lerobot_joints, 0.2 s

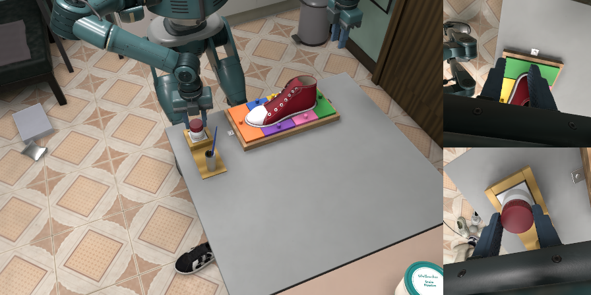R joints 114 30 -126 104 -74 64 77, 447 -138 808, 0 0 -100, 24 97 0, 39. L joints 108 72 -95 110 99 -100 -52, 402 351 922, -1 0 -100, 100 -1 -1, 30. Torso joints 270. Base. Camera 1222 -303 1647, -61 19 -77, 36 93 -6
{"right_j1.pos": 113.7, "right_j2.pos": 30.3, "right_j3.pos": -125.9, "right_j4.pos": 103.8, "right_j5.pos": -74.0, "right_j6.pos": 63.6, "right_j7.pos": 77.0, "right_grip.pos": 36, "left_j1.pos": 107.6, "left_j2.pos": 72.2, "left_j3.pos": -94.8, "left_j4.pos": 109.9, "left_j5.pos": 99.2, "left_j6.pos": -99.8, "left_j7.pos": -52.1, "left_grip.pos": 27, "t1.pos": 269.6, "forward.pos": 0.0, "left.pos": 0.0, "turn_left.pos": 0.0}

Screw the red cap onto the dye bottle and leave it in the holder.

{"right_j1.pos": 113.8, "right_j2.pos": 30.0, "right_j3.pos": -126.1, "right_j4.pos": 103.5, "right_j5.pos": -73.7, "right_j6.pos": 63.4, "right_j7.pos": 104.3, "right_grip.pos": 31, "left_j1.pos": 107.7, "left_j2.pos": 72.1, "left_j3.pos": -94.7, "left_j4.pos": 109.8, "left_j5.pos": 99.3, "left_j6.pos": -99.9, "left_j7.pos": -52.1, "left_grip.pos": 27, "t1.pos": 268.4, "forward.pos": 0.1, "left.pos": 0.1, "turn_left.pos": 0.0}
